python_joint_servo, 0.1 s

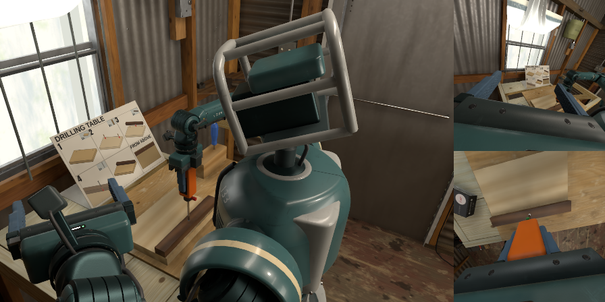R joints 100 65 -94 132 -84 91 78, 334 -234 1094, 1 0 -100, -19 -98 0, 42. L joints 42 47 42 142 -76 91 21, 290 252 1405, 73 -68 -7, -68 -73 -1, 110. Torso joints 497. Base. Camera -23 541 1702, 25 -83 -50, -95 -30 3
right.servo_j([1.738, 1.135, -1.645, 2.299, -1.473, 1.583, 1.354])
right.gripper.move(0.042)
left.servo_j([0.730, 0.828, 0.727, 2.477, -1.332, 1.587, 0.363])
left.gripper.move(0.110)
torso.move(0.497)
base.move(0.000, 0.000, 0.000)

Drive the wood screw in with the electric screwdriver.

right.servo_j([1.745, 1.141, -1.649, 2.301, -1.463, 1.578, 1.376])
right.gripper.move(0.032)
left.servo_j([0.732, 0.831, 0.725, 2.476, -1.332, 1.585, 0.364])
